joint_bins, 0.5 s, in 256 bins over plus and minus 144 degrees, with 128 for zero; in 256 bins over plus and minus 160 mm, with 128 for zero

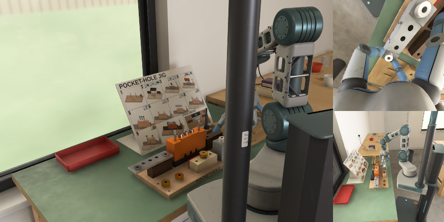R joints 52 -49 -8 134 0 54 -11, 416 -144 89, 0 0 -100, 99 14 0, 34, tips 0 -26 158, 124 0 138, 0 27 157, -124 0 138. Torso joints 583. Base. Camera -545 454 609, 89 -27 -37, -31 -95 -4

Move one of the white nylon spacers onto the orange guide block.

128 128 128 128 128 128 128 27 128 136 129 128 128 128 128 121 129 128 128 128 128 128 128 128
